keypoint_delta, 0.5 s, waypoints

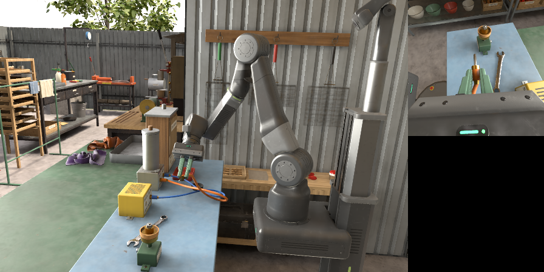R -60 424 1049, -15 66 -73, -98 -2 18, 14. Base. Camera 618, 1 26 97, 100 -3 0

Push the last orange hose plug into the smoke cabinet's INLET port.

R514429553456500507486501508 B500500500
